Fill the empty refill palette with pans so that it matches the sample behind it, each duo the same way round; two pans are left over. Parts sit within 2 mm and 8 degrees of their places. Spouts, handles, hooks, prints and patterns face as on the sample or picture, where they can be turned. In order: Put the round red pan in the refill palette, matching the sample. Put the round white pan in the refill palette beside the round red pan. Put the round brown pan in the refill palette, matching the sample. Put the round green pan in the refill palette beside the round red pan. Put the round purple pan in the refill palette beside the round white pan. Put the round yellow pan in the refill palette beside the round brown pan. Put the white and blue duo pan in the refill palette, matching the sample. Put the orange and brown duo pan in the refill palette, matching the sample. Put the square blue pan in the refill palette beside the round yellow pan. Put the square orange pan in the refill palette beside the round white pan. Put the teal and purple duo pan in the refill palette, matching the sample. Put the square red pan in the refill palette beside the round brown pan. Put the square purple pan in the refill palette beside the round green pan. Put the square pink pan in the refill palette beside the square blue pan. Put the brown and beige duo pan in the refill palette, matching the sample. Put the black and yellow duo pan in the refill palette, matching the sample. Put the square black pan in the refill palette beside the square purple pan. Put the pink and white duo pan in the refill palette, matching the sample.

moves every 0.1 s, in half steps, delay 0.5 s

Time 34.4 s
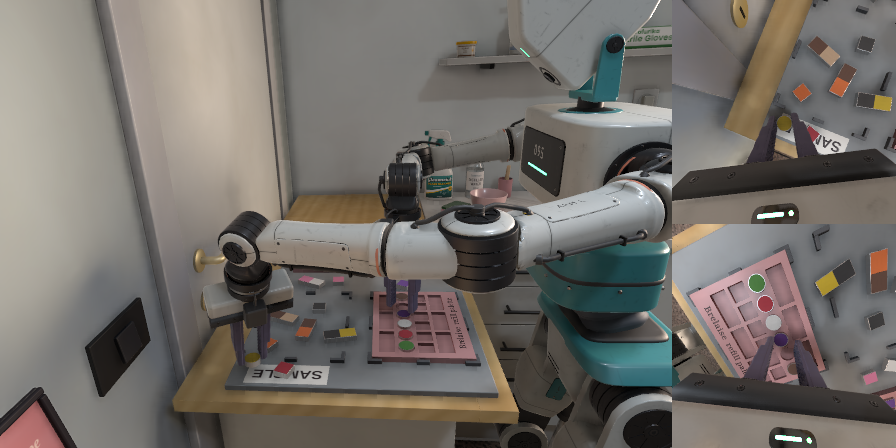C520 R527617445500600500421500561038e546559518 L457617409486594530592501540027e537551363

R482492600500568498500e535492569 L560492536500512498500
R482494602500568498500e539492567 L558494537500510498500
R482496602502568500500e540496560 L558496537500510498500
R480494600502568500500 L560496534500512500500
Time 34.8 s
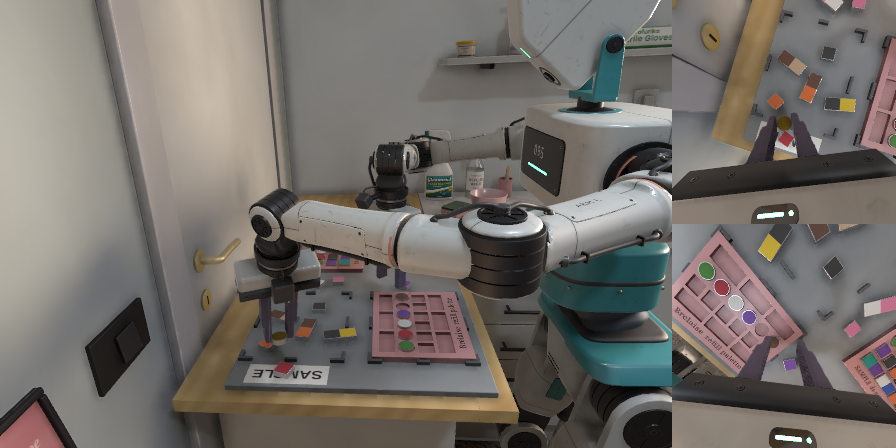C520 R523612468499600500453500588069e552558539 L471612417489595530595501530027e540548354

R482496600500568500500 L560496534502512500500
R482498602500568500500 L560498536502512498500
R480498602502568500500 L560498536500512498500
R480500602502568500500 L560500536500512500500
